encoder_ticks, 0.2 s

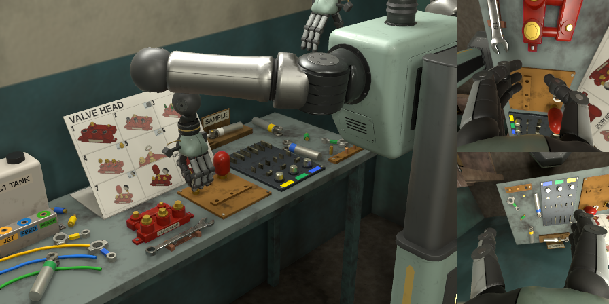R joints 151 35 -133 110 -74 43 62, 476 -241 396, 0 0 -100, 0 100 0, 126, tips 0 -75 145, 23 74 147, 0 74 147, -23 74 147. L joints 98 47 -115 105 -73 4 -32, 489 273 93, -6 0 -100, 100 4 -6, 38, tips 0 29 145, 23 -27 147, 0 -27 147, -23 -27 147. Torso joints 786. Base. Camera -693 1105 873, 70 -57 -43, -64 -77 -3
3771,2451,536,3302,1207,2541,2756,126,0,-75,145,23,74,147,0,74,147,-23,74,147,3167,2585,744,3238,1220,2091,1689,38,0,29,145,23,-27,147,0,-27,147,-23,-27,147,786,0,0,2048

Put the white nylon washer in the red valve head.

3774,2450,536,3299,1205,2545,2753,126,0,-75,145,23,74,147,0,74,147,-23,74,147,3182,2490,735,3170,1236,2130,1722,38,0,29,145,23,-26,147,0,-27,147,-23,-26,147,784,0,0,2048
